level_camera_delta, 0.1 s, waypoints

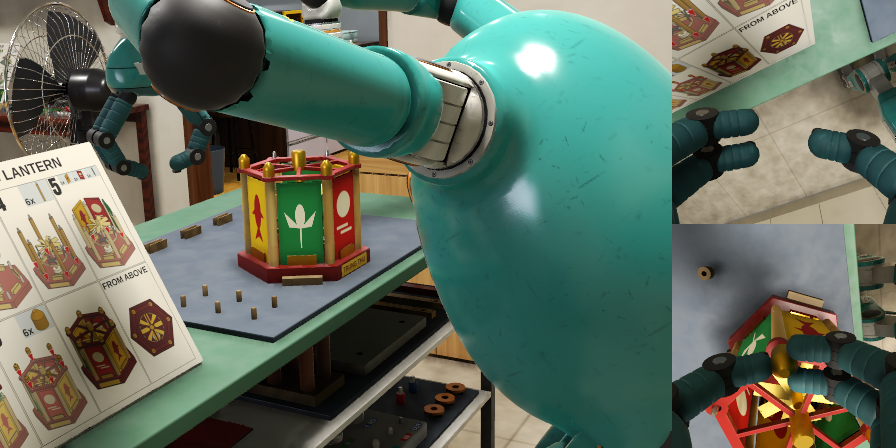R -15 240 1482, 6 100 -3, 76 -7 -65, 8, tips 0 -15 129, 12 10 131, -12 9 130. L -200 196 974, 0 100 -1, 85 1 53, 29, tips 0 24 130, 12 -23 131, -12 -23 131. Base. Camera 445, -1 26 97, 100 4 0

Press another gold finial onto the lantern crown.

R494502492501501504492t500502499i500497499m500498499 L500500501500500500500t500501500i500499500m500499500
